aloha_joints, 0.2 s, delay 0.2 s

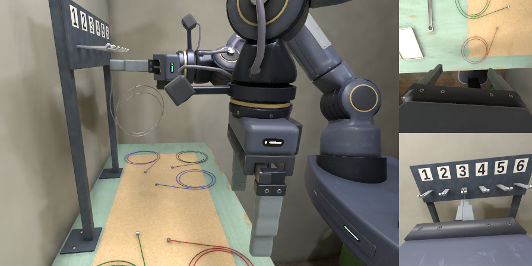R joints 2 35 28 109 -162 54 -46, 638 -68 317, 99 13 0, 13 -99 0, 0. L joints -13 20 0 108 -23 59 26, 413 167 159, 0 0 -100, 0 -100 0, 110. Torso joints 506. Camera 484 411 333, -3 -95 -30, -100 2 3
[-0.234, 0.345, -0.002, 1.884, -0.398, 1.033, 0.458, 1.00, 0.032, 0.616, 0.485, 1.900, -2.827, 0.936, -0.809, 0.00, 0.506]

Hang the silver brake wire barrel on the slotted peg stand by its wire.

[-0.234, 0.344, -0.002, 1.885, -0.398, 1.033, 0.459, 1.00, 0.033, 0.614, 0.484, 1.900, -2.825, 0.931, -0.810, 0.46, 0.506]
